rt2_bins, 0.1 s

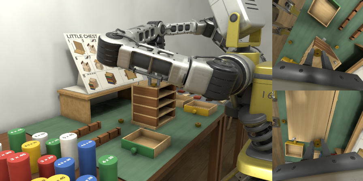R 429 -87 200, 0 0 -100, 92 39 0, 23. L 348 64 200, 0 0 -100, 92 39 0, 25. Base. Camera -141 825 383, 59 -77 -23, -79 -61 0

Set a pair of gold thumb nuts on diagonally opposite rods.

0 128 128 128 128 128 84 255 128 128 128 128 128 85 221 128 128 128
